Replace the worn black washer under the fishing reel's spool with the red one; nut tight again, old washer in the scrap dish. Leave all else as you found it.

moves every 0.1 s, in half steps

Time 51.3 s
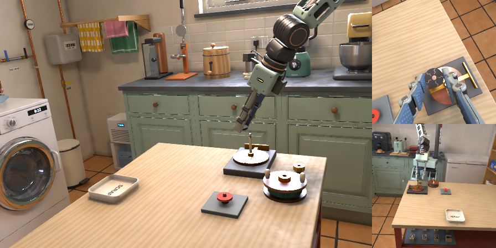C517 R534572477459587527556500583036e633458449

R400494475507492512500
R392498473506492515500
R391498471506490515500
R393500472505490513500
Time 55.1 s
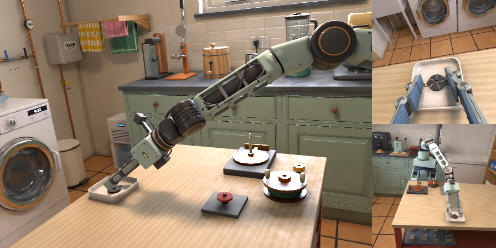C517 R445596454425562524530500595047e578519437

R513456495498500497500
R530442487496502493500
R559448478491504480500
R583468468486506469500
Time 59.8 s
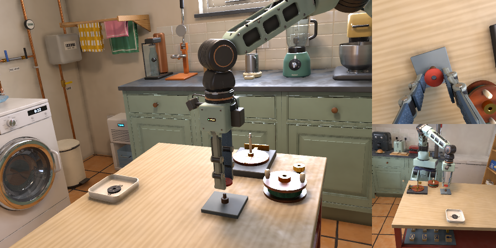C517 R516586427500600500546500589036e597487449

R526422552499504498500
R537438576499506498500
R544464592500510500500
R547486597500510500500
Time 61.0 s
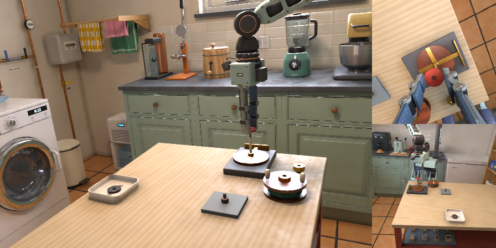C517 R541575480500600500559500581036e623476470

hold
R500500500
hold
hold
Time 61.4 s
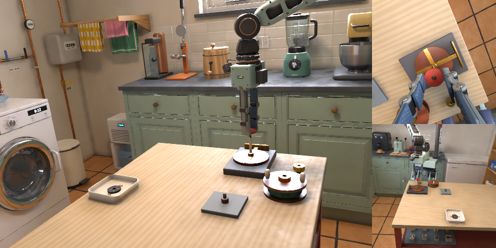C517 R541576480500600500560500580036e623476470

hold
hold
R500504500
R500508500
R500510500
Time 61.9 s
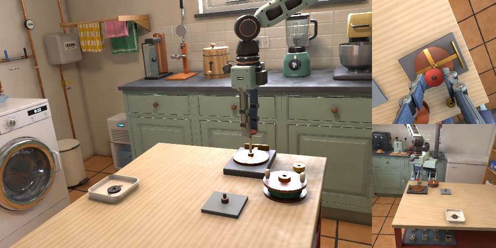C517 R541577480500600500559500580036e623477470

R499510498
R499512498
R500510500
hold
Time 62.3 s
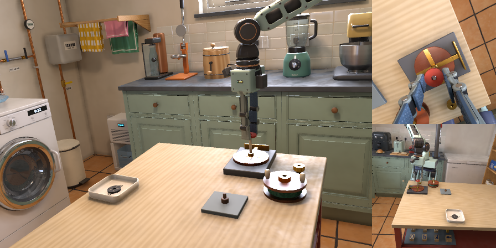C517 R541579480500600500559500580036e622477470

hold
hold
R500514500
R500530500
R500540500
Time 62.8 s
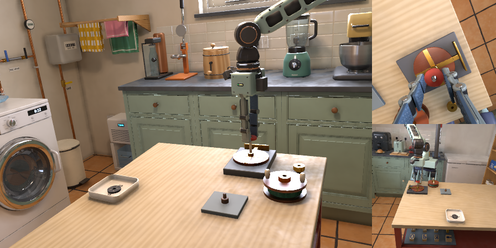C517 R541582480500600500559500580037e622478471

R500542500
R500538500
R500534500
R500522500
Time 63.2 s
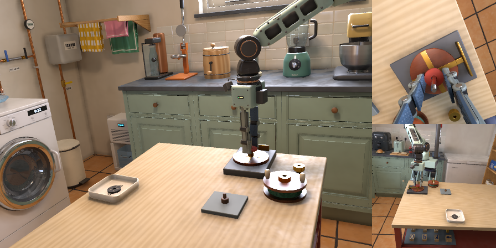C517 R541591480500600500559500580036e619482473

R500512500
R500506500
R500504500500500500511
hold
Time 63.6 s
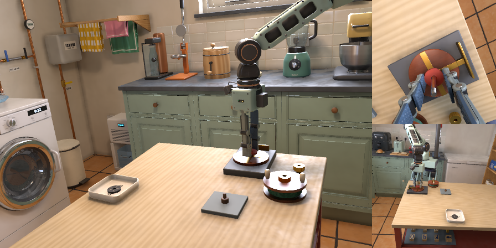C517 R541593480500600500559500580038e619482473

hold
hold
hold
hold
R500486500
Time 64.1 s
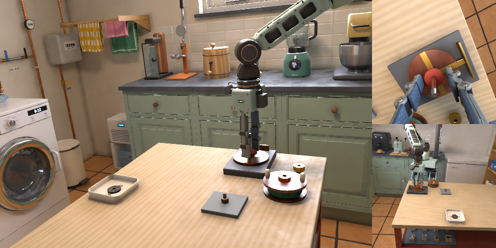C517 R541593480500600500559500580048e619483473

R500470500
R500454500
R500446500
R500442500
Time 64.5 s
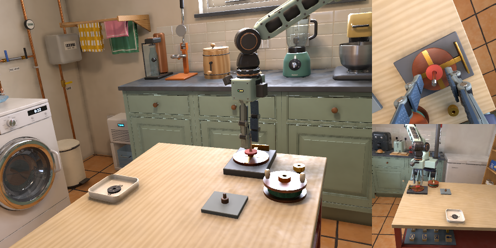C517 R541584480500600500559500580048e621479471

R502442496500500500494
R508450474
R516458447
R522474422
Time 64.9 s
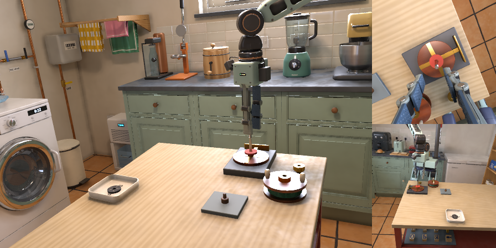C517 R543573475500600500559500580042e625472467

R525490412
R526500406
R527502408
R527508408
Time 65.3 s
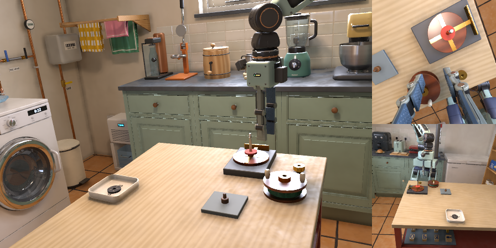C517 R549572455500600501559500580042e629464458

R525516412
R521534425
R518548439
R509550464
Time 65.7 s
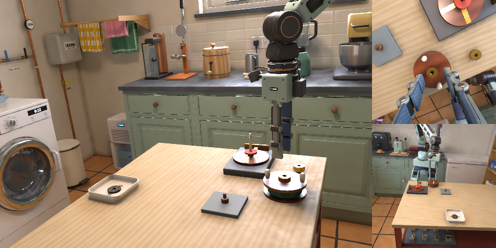C517 R554578438500600501559499580042e627462452

R504540486
R501522497
hold
R500500500
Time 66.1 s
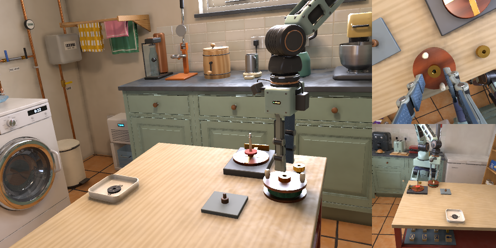C517 R554584436500600500559500580042e625464453

hold
R501502502
R499512503
R498524501
R500530500
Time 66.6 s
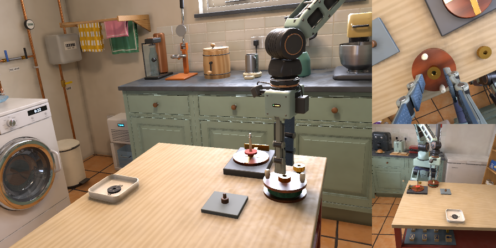C517 R554587437500600500560500580042e623465454

R500528500
R500526500
R500522500
R500512500
